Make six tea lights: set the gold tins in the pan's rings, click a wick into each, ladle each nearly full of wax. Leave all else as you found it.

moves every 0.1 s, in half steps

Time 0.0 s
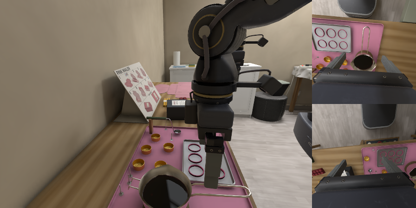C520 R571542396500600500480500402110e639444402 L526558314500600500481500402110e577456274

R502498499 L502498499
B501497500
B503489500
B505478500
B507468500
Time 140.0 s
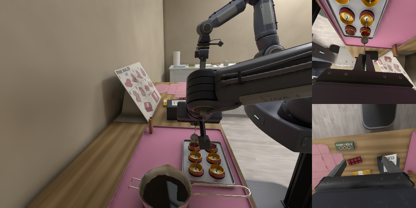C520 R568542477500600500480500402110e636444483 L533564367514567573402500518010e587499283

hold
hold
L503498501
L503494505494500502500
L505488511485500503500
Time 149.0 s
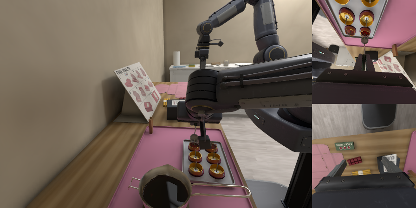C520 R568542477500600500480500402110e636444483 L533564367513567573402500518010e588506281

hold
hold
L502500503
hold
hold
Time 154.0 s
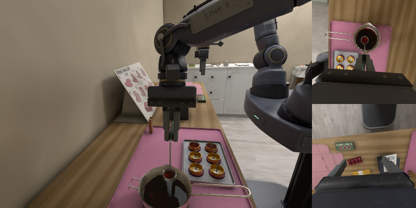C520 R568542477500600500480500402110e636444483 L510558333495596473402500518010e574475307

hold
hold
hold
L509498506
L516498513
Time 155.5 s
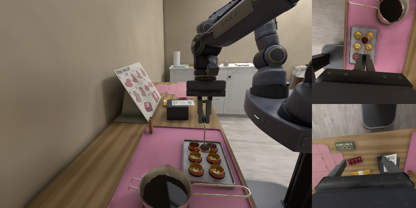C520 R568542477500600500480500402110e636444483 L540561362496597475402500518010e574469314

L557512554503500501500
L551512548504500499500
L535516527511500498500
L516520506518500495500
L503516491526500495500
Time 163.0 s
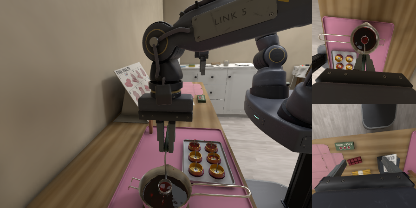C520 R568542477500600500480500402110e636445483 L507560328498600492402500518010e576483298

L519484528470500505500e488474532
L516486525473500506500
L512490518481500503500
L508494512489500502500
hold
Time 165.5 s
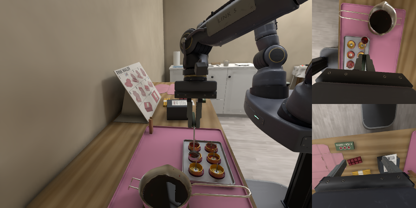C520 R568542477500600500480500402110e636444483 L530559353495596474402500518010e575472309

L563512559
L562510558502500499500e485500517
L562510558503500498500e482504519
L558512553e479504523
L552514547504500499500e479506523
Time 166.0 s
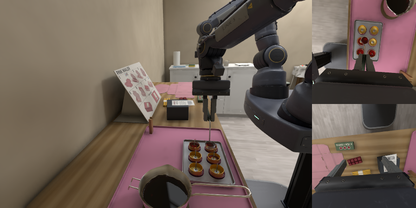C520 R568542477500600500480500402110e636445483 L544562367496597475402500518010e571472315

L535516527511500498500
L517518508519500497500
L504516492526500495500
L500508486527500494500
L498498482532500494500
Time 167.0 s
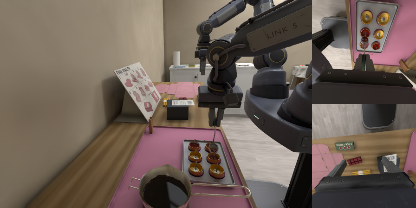C520 R568542477500600500480500402110e636445483 L547564362506595529402501519010e590479291

L498494475534498494500
L497494473534498494500
L496496476534500494500
L498498475534500494500
L497502473534500494500
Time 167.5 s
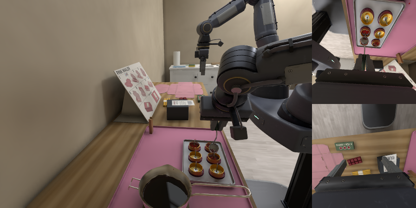C520 R568542477500600500480500402110e636445483 L546563356510582557402500518010e602496278

L496502476533500492500
L498502482527500494500
L498502487519500497500e513548487
L500502493e507528493
hold
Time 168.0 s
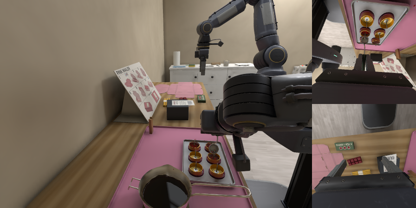C520 R568542477500600500480500402110e636445483 L545564351513567573402500518010e606511273

hold
hold
L503498501
hold
hold
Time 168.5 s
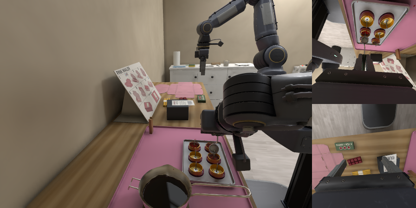C520 R568542477500600500480500402110e636445483 L545564351513567573402500518010e606510273

hold
hold
hold
hold
hold
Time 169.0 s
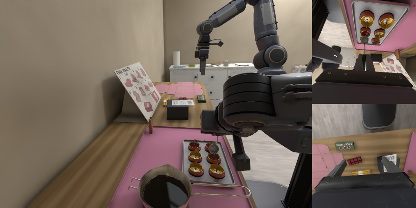C520 R568542477500600500480500402110e636445483 L545564351513567573402500518010e606510273

hold
hold
hold
hold
hold
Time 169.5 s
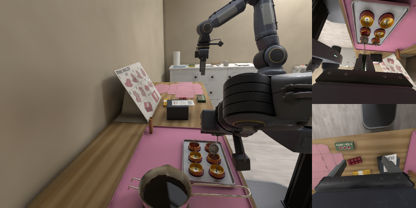C520 R568542477500600500480500402110e636445483 L545564351513567573402500518010e606510273

hold
hold
hold
L504492509491500501500
L505484516481502503500
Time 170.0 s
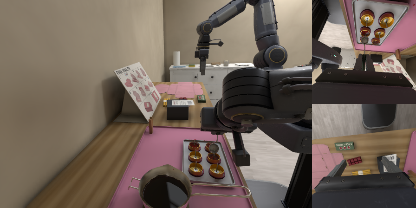C520 R568542477500600500480500402110e636445483 L545563352513569571402500518010e606508274

L507480522473502506500
L506478524468500506500
L504470524468500506500
L498464516473500506500
L477466494473500506500
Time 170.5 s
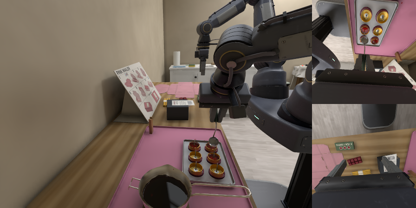C520 R568542477500600500480500402110e636445483 L545556357509588547402500518010e601489282

L454470473470500505500
L440482460468500506500
L434490455467500508500
L433496453465500509500e454486532
L432498451465500509500e452494529
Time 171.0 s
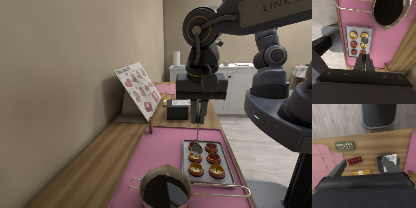C520 R568542477500600500480500402110e636445483 L527552345504598518402500518010e591479291

L433498446473500506500e458504523
L432500440481500503500e462514515
L432504437488500503500e464526507
L435510437
L452528453497500502500
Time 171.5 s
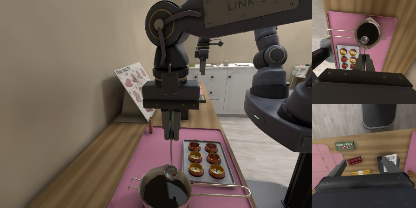C520 R568542477500600500480500402110e636444483 L510553330501600505402500518010e580484294

L470546472497500502500
L487556487497500502500
L498558497
L501548502498500501500
L502532503
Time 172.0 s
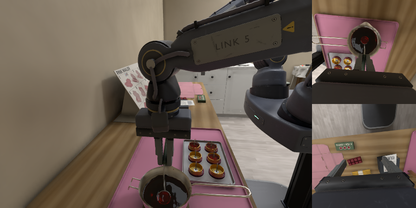C520 R568542477500600500480500402110e636444483 L506568326501600502402500518010e576491294

L504514502
L503502501498500501500
L503492501e497504499
L501484502
L501474502
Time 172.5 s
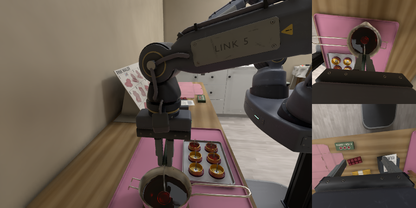C520 R568542477500600500480500402110e636444483 L506568326500600502402500518010e575492293

L503464501
L505462504497500499500
L505466508491500501500
L512474518482500502500
L518480527473500506500
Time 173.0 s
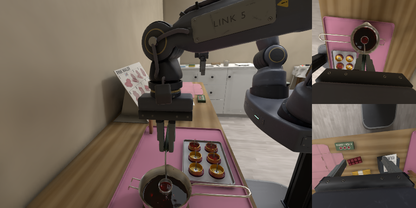C520 R568542477500600500480500402110e636444483 L507560328500600495402501518010e576486297

L519484528471500507500
L516488525473500506500
L512492518481500503500e485492522
L508494512487500502500
hold
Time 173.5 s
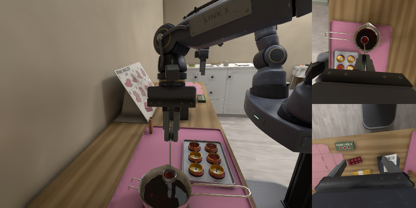C520 R568542477500600500480500402110e636445483 L510558334495596473402500518010e573480304

hold
L503498501
hold
hold
hold
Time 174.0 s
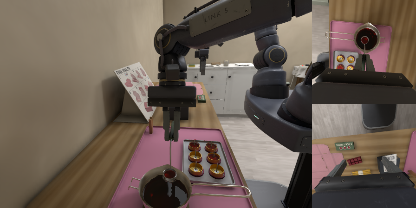C520 R568542477500600500480500402110e636444483 L510558334496596473402501518010e573480304

hold
hold
L506498506
L515498512
L528496525
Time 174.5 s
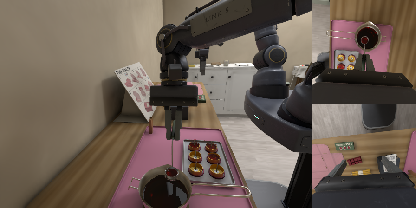C520 R568542477500600500480500402110e636444483 L511558335495596473402500518010e573479304

L540498536
L550500546503500501500
L560502554e504488507
L564504558502500499500e498492508
L563508559
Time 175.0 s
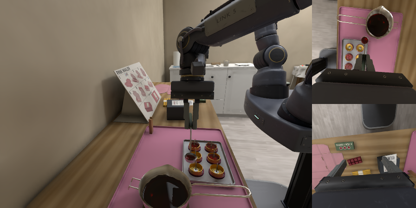C520 R568542477500600500480500402110e636444483 L527558349495596474402500518010e575475306

L562512558502500499500
L563512559
L563510559503500498500
L562512558e480504520
L557512554e477508523
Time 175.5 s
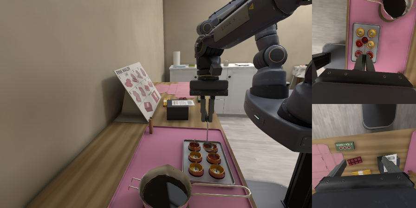C520 R568542477500600500480500402110e636444483 L542562364496597475402500518010e571474312

L550512546504500499500e480506520
L535516527511500498500e493508500
L516518506519500497500
L504516492526500495500
L499508484527500494500
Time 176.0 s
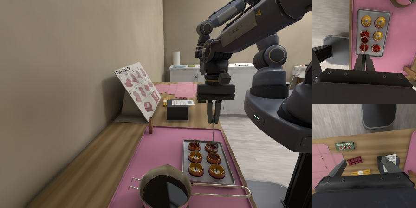C520 R568542477500600500480500402110e636444483 L549566370498599488402500518010e572476309

L498498482532500494500
L498490479534500494500
L497488478534500494500e559526433
L496488476534500494500
L496490476536500493500
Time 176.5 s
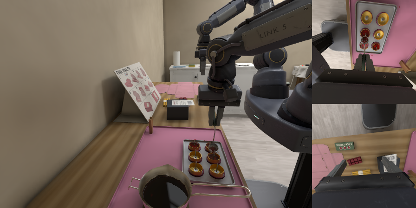C520 R568542477500600500480500402110e636445483 L548564364504598520402500518010e587481292

L496492476533500492500
L496494476533500492500
L498494475536500493500
L497496473536500493500
L497498473534500494500
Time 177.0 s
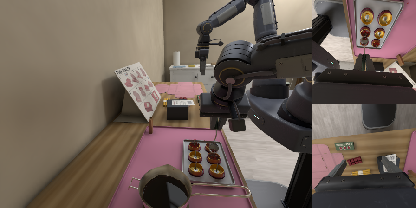C520 R568542477500600500480500402110e636445483 L546563356510584554402500518010e600497278

L496502476534500494500
L496502476533500492500e528578474
L498502479527500494500
L500502486519500497500
hold
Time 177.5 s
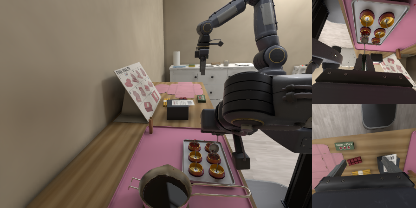C520 R568542477500600500480500402110e636445483 L545564351513567573402500518010e607515273

L500500500502500499500
hold
hold
hold
hold
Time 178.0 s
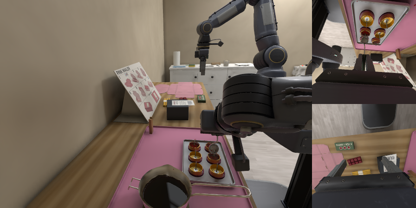C520 R568542477500600500480500402110e636445483 L545564351514567573402500518010e606515273

hold
hold
hold
L505492508489500502500
L505486516479500504500
